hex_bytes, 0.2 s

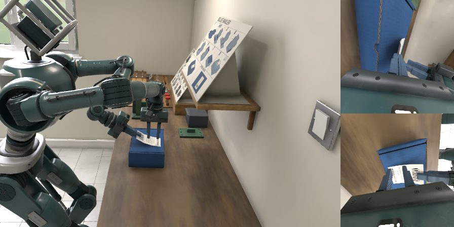R -36 558 1040, -1 100 0, -100 -1 -3, 28. L -105 581 1078, 86 50 6, 50 -87 1, 0. Base. Camera 1487, 3 40 92, 100 -7 0

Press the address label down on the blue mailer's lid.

6898198FF800800800BED7FA77E82C7EF7FF801FFF800800800
